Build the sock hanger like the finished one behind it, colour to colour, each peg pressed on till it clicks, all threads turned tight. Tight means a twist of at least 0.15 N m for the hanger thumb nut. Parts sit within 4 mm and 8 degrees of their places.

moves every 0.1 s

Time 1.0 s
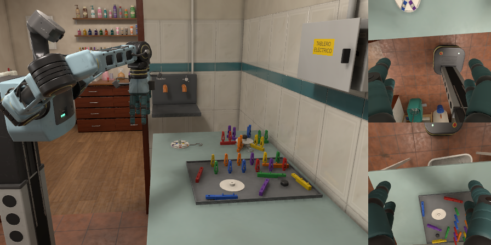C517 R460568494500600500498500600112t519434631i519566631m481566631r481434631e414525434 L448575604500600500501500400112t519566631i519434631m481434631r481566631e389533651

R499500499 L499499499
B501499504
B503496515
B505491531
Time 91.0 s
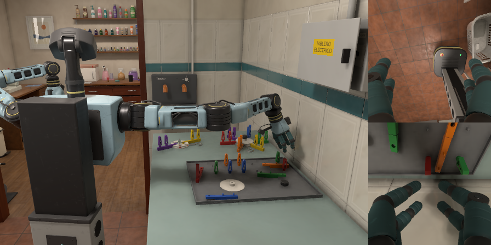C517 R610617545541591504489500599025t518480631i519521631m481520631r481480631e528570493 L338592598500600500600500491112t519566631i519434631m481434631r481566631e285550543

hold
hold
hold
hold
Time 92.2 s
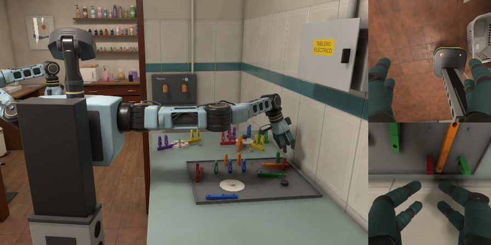C517 R610618545541591505489500599025t518480631i519521631m481520631r481480631e528570494 L338591597500600500600500491112t519566631i519434631m481434631r481566631e285549543

R500509499
R502518500
R504524501
R506527501
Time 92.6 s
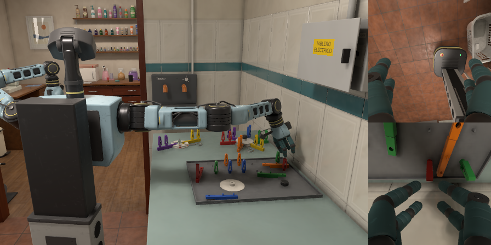C517 R611624545540591505489500599025t518480631i519521631m481520631r481480631e528571495 L338591597500600500600500491112t519566631i519434631m481434631r481566631e285549543

R507525501t500506499i500496500m500496500r500504500
R506519500
R504513500t500505500i500496500m500496500r500504500
R502507499t500504500i500496500m500496500r500504500
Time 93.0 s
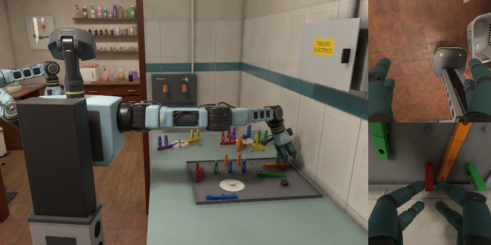C517 R613630545540591505489500599015t518486631i519517631m481516631r481484631e528572498 L338591597500600500600500491112t519566631i519434631m481434631r481566631e285549543

Rt500504500i500496500m500496500r500504500
Rt500504500i500496500m500496500r500504500
Ri500496500m500496500r500504500
Rt500501500i500499500m500498500r500502500
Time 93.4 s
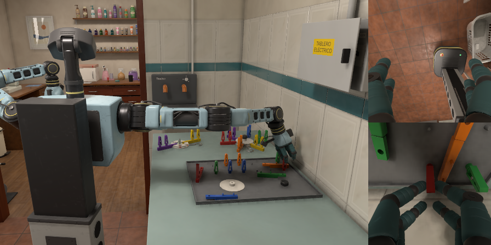C517 R613631545541591505489500599010t518489631i519514631m481512631r481488631e528572499 L338591597500600500600500491112t519566631i519434631m481434631r481566631e285549543

Rt500509496i500486494m500487495r500513495
Rt500518490i500472484m500475485r500525485
Rt500524485i500464476m500468478r500532477
Rt500523486m500473480r500527480
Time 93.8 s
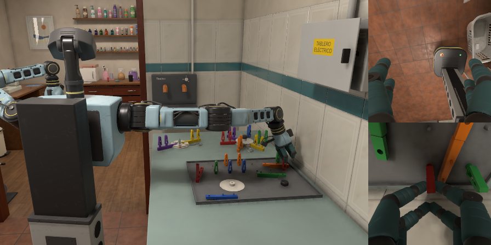C517 R613631545541591505489500599005t518491629i519513630m481505628r481495628e528572499 L338591597500600500600500491112t519566631i519434631m481434631r481566631e285549543

Rm500473481r500527481
Ri500464476
hold
R499497499
R499493499
R499486500499497500500
